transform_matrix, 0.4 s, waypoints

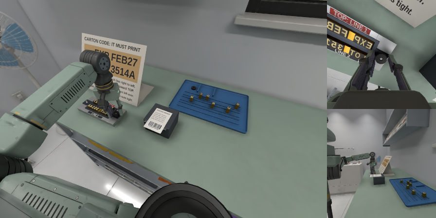R 535 382 868, 0 0 -100, 38 -92 0, 35. Base. Head 21 46. Camera 231 28 1319, 64 24 -73, 35 -94 0
matrix: 0.923 0.384 -0.002 0.535 0.384 -0.923 -0.002 0.382 -0.002 0.001 -1.000 0.868; gripper: 0.035
base: 0.000 0.000 0.000
head: 0.360 0.811

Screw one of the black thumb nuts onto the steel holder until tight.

matrix: 0.799 0.601 -0.002 0.535 0.601 -0.799 -0.002 0.382 -0.003 0.000 -1.000 0.878
